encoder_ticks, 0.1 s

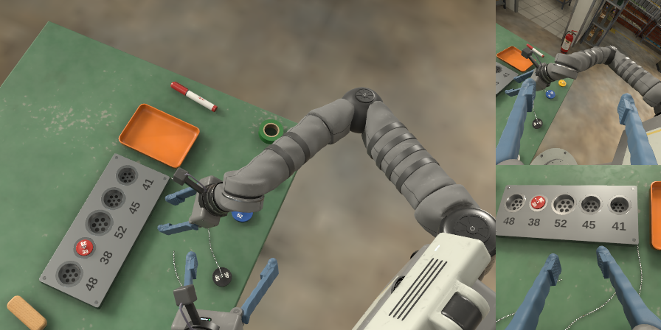R joints 77 28 -81 115 -157 90 31, 557 20 101, 52 31 -79, 50 -86 0, 56. L joints 65 41 -3 143 -111 109 11, 326 102 418, 36 -83 -44, -82 -50 28, 124. Camera 149 378 1475, 24 -37 -90, -76 -65 7
2919,2364,1126,3355,258,3075,2397,56,2792,2512,2009,3675,790,3284,2175,124

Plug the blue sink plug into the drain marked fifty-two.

2955,2446,1078,3483,215,3152,2513,56,2793,2512,2007,3675,790,3285,2175,124
